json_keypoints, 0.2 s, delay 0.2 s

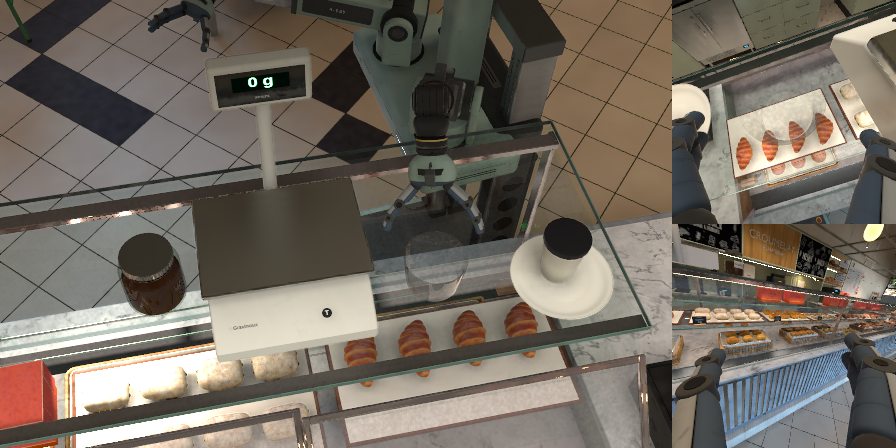R 658 -201 1251, 62 78 -7, 78 -59 21, 126, tips 0 -75 146, 12 74 147, -12 74 147. L 308 693 1418, 14 61 -78, 89 -42 -17, 126, tips 0 89 136, 12 -88 138, -12 -89 137. Camera 765 1555 2711, -17 -57 -80, -96 29 0
{"right": {"points": [583.7, -294.8, 1259.3, 600.9, -157.4, 1235.3, 714.4, -243.9, 1266.4], "thumb": [0.0, -74.9, 145.6], "index": [11.5, 73.6, 146.7], "middle": [-11.5, 73.6, 146.7]}, "left": {"points": [291.4, 620.1, 1511.9, 373.4, 662.6, 1406.0, 243.1, 724.0, 1430.6], "thumb": [0.0, 89.5, 136.1], "index": [11.5, -88.5, 137.6], "middle": [-11.5, -88.6, 137.3]}}

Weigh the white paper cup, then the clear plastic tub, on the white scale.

{"right": {"points": [583.7, -294.6, 1259.3, 600.9, -157.3, 1235.3, 714.5, -243.8, 1266.4]}, "left": {"points": [291.2, 625.8, 1511.8, 380.5, 686.3, 1421.9, 238.6, 720.9, 1422.8], "thumb": [0.0, 89.1, 136.9], "index": [11.5, -88.3, 136.8], "middle": [-11.5, -88.4, 137.3]}}
